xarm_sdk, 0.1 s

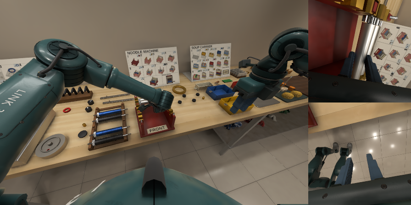R 377 -309 224, -1 1 -100, 26 -96 -1, 32. L 560 5 102, 73 21 -65, 62 17 76, 24. Base. Head 0 42. Camera 113 0 492, 74 0 -67, 0 -100 0
right.set_servo_cartesian([377.2, -309.2, 224.3, -179.5, 0.2, 15.2])
right.set_gripper_position(244)
left.set_servo_cartesian([559.6, 4.7, 102.1, 130.4, -0.2, 105.8])
left.set_gripper_position(189)
base.move(0.0, 0.0, 0.0)
head.move(0.0, 42.0)

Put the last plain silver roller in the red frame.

right.set_servo_cartesian([377.2, -309.0, 224.1, -179.6, 0.2, 15.2])
left.set_servo_cartesian([559.6, 4.8, 98.9, 130.2, -0.2, 105.7])
left.set_gripper_position(4)
base.move(0.1, 0.1, 0.0)
